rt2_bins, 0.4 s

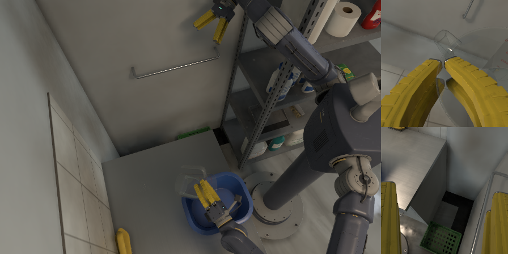R 599 -406 445, 59 58 -56, 65 -75 -9, 110. L 596 226 261, 55 -83 2, -37 -27 -89, 2. Camera 629 563 1297, 1 -50 -87, -100 -5 1

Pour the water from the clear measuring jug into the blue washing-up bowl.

0 128 128 128 128 128 128 0 112 132 124 120 93 129 255
